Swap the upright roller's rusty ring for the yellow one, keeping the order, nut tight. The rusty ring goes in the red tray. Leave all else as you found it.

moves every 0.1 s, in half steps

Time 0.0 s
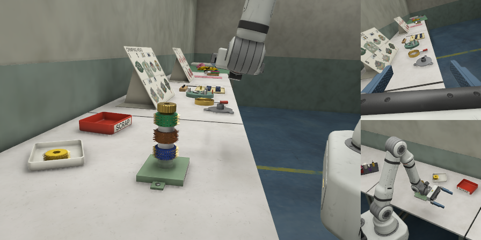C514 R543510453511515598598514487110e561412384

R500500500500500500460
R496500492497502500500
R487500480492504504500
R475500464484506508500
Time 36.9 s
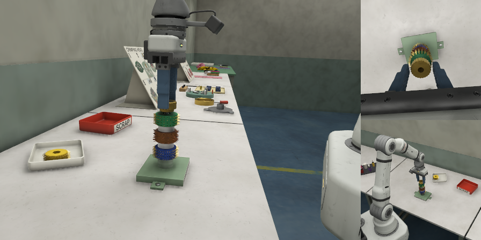C514 R496527382500600500469500405044e567408371

R500500500501616498500
R501500498500616500500
R500500500500614500500
R500500500500614500500
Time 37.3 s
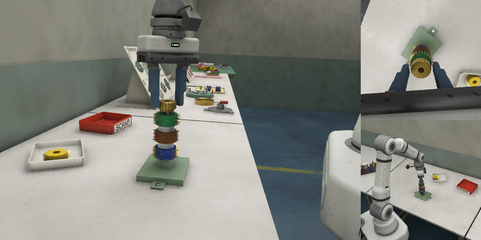C514 R496527382500600500410500456044e567408371

R500500500500616500500
R502500501500616500500
R500500500500616500500
R500500500500616500500
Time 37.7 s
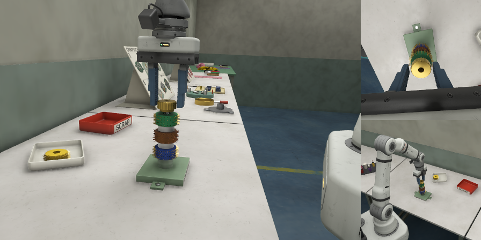C514 R496528382500600500406500535044e567408371

R500500500500614500500
R500500500500614500500
R500500500500616500500
R500500500501606498500
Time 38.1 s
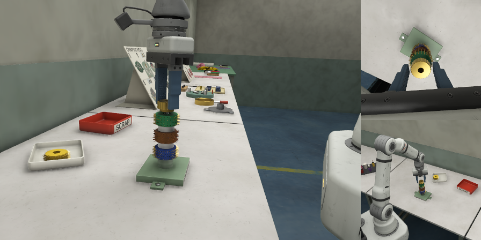C514 R496528382500600500460500592044e567408371

R500500500501584498500
R500500500500556500500
hold
R503500500500508500500
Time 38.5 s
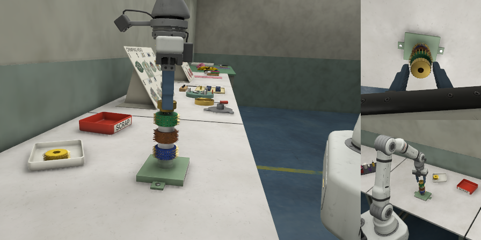C514 R496528382500600500492500600044e567408371

hold
R500500500
R500500500500498500460
R500500500500500500460
R500500500500500500460
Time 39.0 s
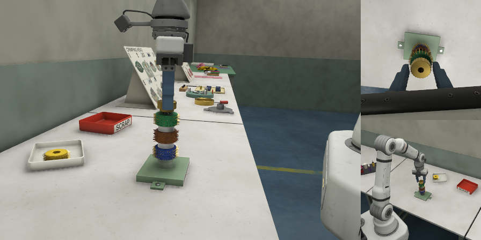C514 R497528382500600500492500600042e567408371

R500500500500500500460
R498500499500500500490
R498500499500500500490
R498500499500492500490
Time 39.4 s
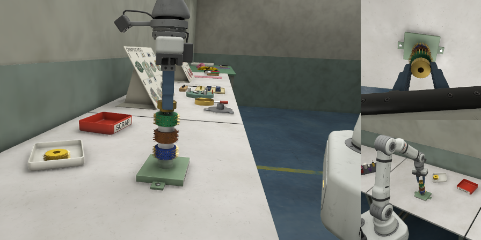C514 R497528382500600500492500600036e566408371

R498498499500458500500
R498498499500420500500
R498498499499396502500
R498498499499386502500
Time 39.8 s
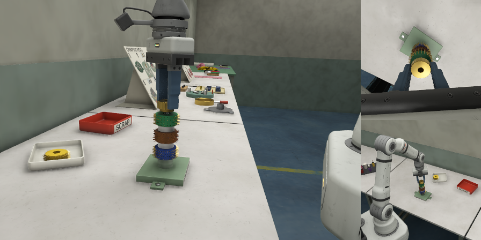C514 R497528382500600500441500581036e567408371

R498498499499384502500
R500498497499384502500
R500498497499384502500
R500498497499384502500
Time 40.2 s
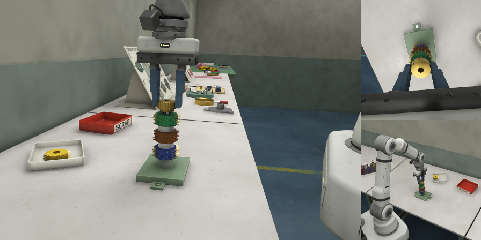C514 R496528382500600501401500513036e567408371

R501498498499384502500
R501498498497384500500
R501498498498386499500
R501498498498386499500
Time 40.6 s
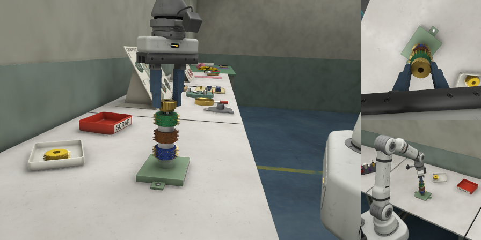C514 R496528382500600501422500437036e567408371

R501498498498384499500
R501498498498384499500
R501498498498384499500
R503498500498384499500
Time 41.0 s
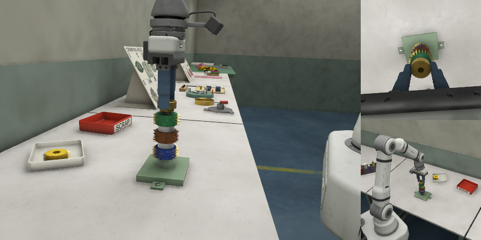C514 R496528382500600501492501400036e567408371

R503498500498384499500
R503498500498386499500
R503498500498386499500
R503498500498384499500
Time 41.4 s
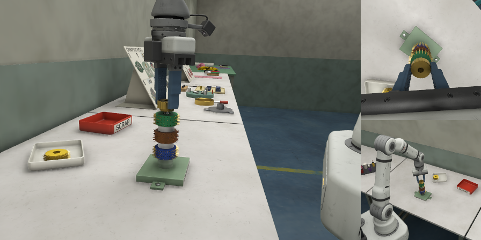C514 R496528382500600500566501425036e567408371

R502498501498384499500
R502498501498384499500
R502496501498384499500
R502496501498384499500
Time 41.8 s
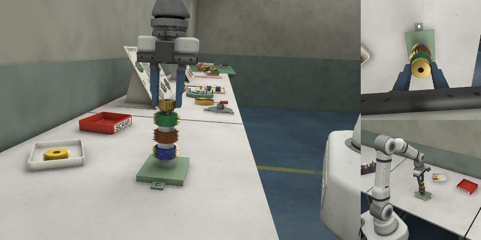C514 R496528382499600500600501496036e567408371

R502496501500386500500
R502496501500386500500
R500494500500384500500
R500494500500388500500
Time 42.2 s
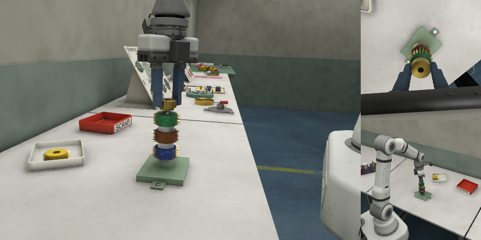C514 R496527382500600500572500569036e567408371

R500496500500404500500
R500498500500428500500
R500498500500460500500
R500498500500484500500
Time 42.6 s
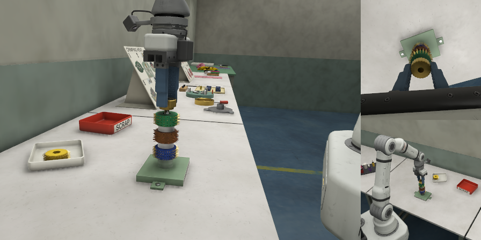C514 R496527382500600500537500593036e567408371

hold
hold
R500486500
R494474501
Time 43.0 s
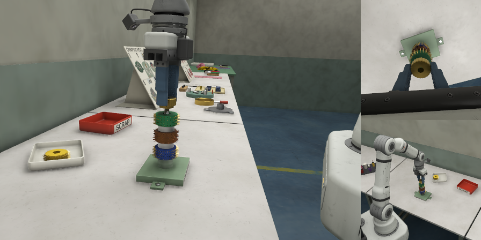C514 R496525382500600500536500593036e568408371

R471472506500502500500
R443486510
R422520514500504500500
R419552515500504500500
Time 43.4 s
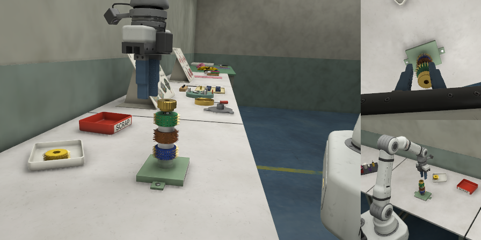C514 R485525384500600500538500592026e562410372

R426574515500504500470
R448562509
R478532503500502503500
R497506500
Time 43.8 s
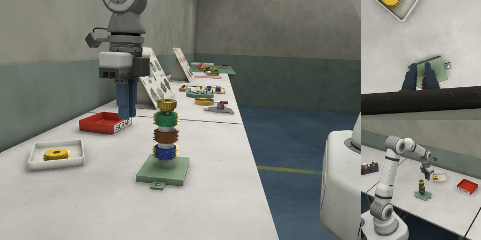C514 R476535386500600500540500592010e548418375

hold
hold
R500490500500506500540
R504478498500512500540
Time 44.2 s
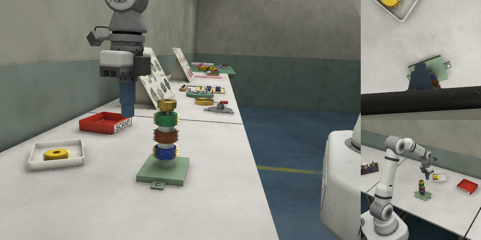C514 R476534386500600500542500591003e549418375

R511464498500522500540
R520458497500532500540
R528458496500538500533
R535464493500540500500
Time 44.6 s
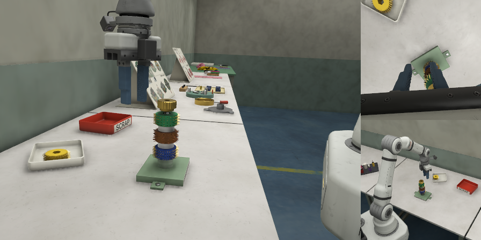C514 R480526385499600500561500579039e555414374

R539470491500542500500
R542476491498542499500
R544480491500540497500
R546488492501540498500
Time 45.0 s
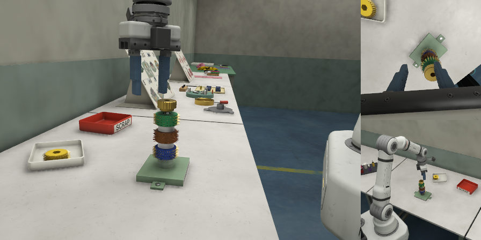C514 R489522383500600500581500558049e563409372

R546498492500538500500
R545508493500532500500
R531522495500522500500
R512530497500512500500
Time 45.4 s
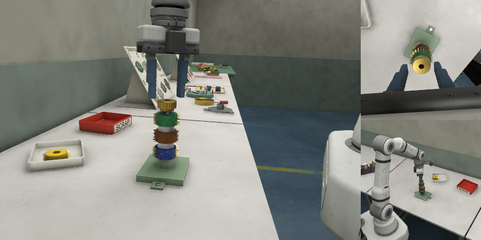C514 R496524382499600500591501541049e569407371

R501528498
R500520500
R502510501
hold
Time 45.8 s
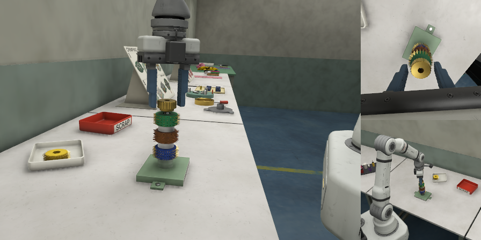C514 R496528382500600500592500540049e567408371

hold
hold
R500498500500500500460
R500498500500500500460
R500500500500500500460
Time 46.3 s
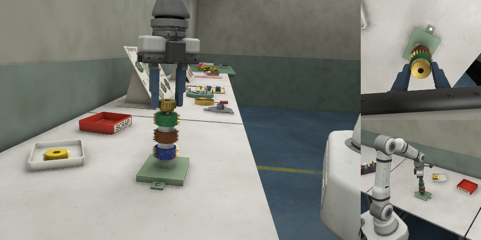C514 R496528382500600500592500540037e567408371

R500500500500500500460
hold
hold
R500500500500482500500
R500498500500452500500
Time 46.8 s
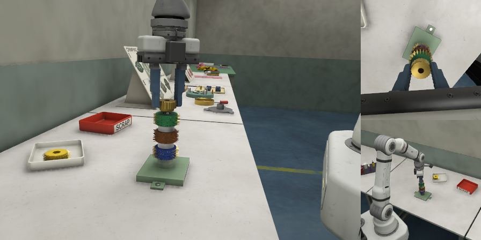C514 R496528382500600500590500543036e567408371

R500498500500424500500
R500498500500406500500
R501496498500412500500
R501496498500428500500
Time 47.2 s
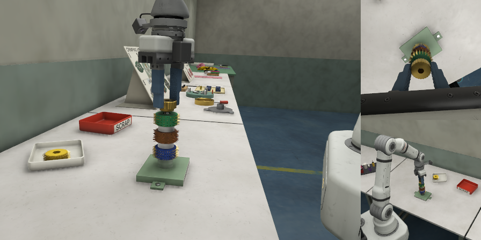C514 R496528382500600500558500581037e567408371

R501496498500446500500
R500496500500470500500
hold
hold
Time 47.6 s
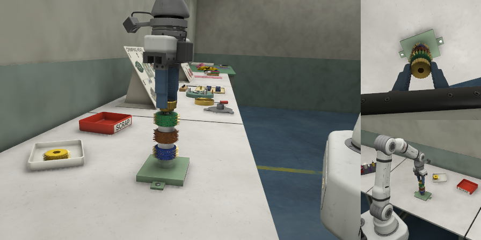C514 R496527382500600500538500592036e567408371

R500494500
R500492500
hold
R500496500
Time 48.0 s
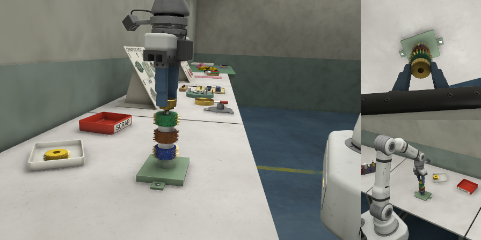C514 R496527382500600500537500593036e567408371

hold
hold
hold
R500486500
R494474501
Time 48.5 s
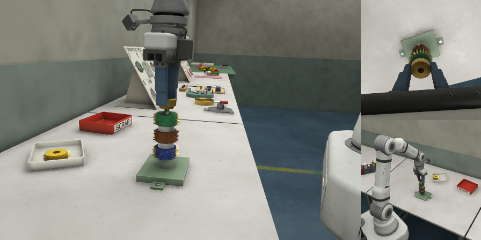C514 R496526382500600500537500593036e568408371

R469472505500502500500
R442486512
R422520514500504500500
R419552515500504500500
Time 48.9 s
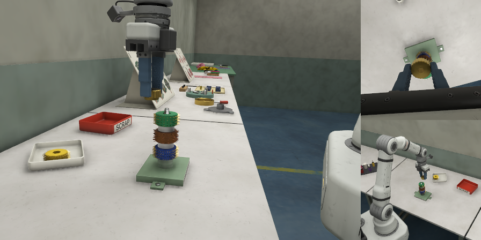C514 R486524384500600500538500592036e561410372

R426574512500504500500
R436586512500504500500
R450594510
R462598507502504501500
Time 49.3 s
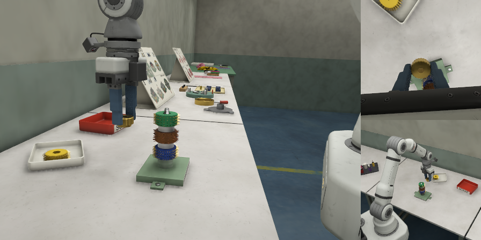C514 R473540387501600500541500591036e544422375

R476596505
R488586503
R494564501499502502500
R497542500
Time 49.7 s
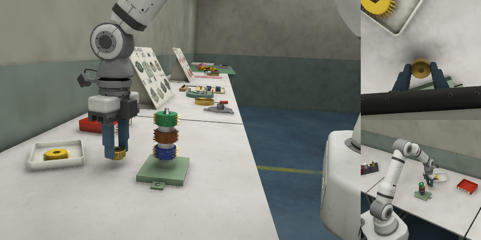C514 R470558387501600500542499591036e533431377

R500524500
R503514500
hold
R500502500
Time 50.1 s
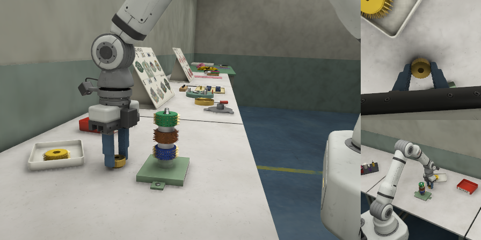C514 R470562387501600500543500590036e531433378

R500502500
hold
hold
R500502500500500500530
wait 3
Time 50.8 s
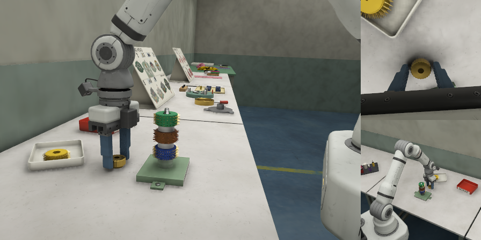C514 R470562387501600500543500590051e531433378

hold
hold
hold
hold
R500492500
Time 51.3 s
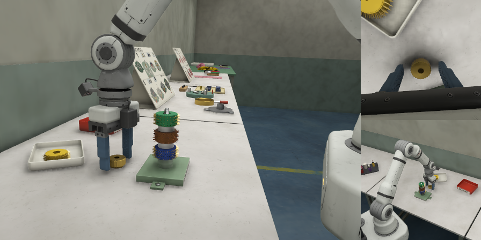C514 R470562387501600500543500590066e531433378

R500478500
R503450500502500504500
R506420499506502512500
R517400497510502520500
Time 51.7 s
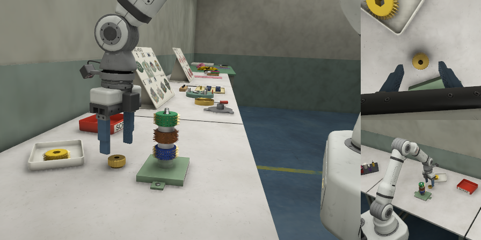C514 R470550387495600503543500590066e537427376

R531394495514504525500
R548398493514504528500
R562406491515504531500
R574420488516504529500
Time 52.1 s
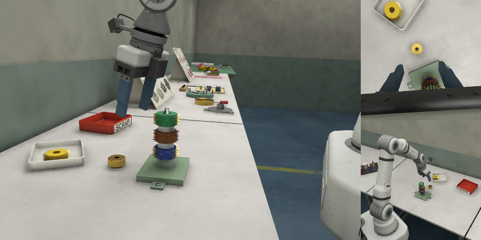C514 R480530386475596513546500589066e559411371

R584434485514504528500
R577464487512504521500
R559504491508504516500
R531540495504502508500
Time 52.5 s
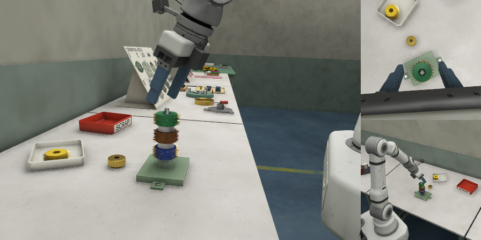C514 R494525383462590521548500588066e579404367

R512556497
R503548500
R500532500
R500516500
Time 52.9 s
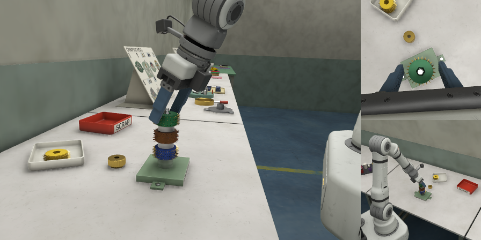C514 R495534383462590521548500588066e573406367

hold
hold
R500500500
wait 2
R500500500500500500460
R500500500500500500460
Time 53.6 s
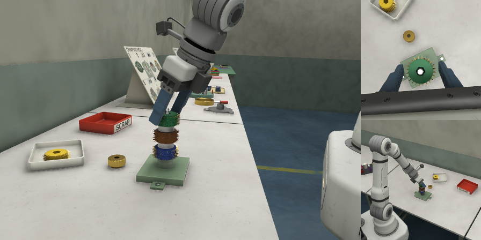C514 R495534383462590521548500588065e572406367

R500500500500500500460
R500500500500500500460
R500500500500500500490
R500500500500500500490
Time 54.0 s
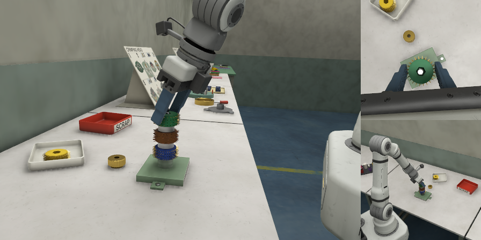C514 R495534383462590521548500588052e572406367

R500496500500500500490
R500484500
R498468499
R498448499
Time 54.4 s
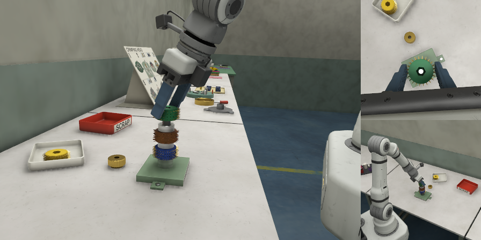C514 R495530383462590521548500588052e575405367

R499436502
R493436512500502500500
R486452529500504500500
R467482558500508500500
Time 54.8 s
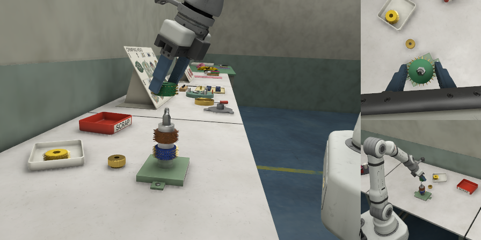C514 R493519386462590521549500587052e584403367

R455514584500510500500
R449540596500512500500
R450554595502514501500
R455566588502516501500
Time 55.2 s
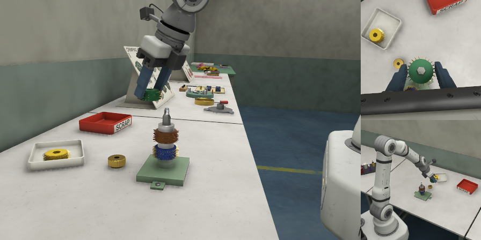C514 R483527405464590525557500582052e570407374

R458576581502516501500
R462588571502516501500
R469594562502514501500
R478596546502512501500
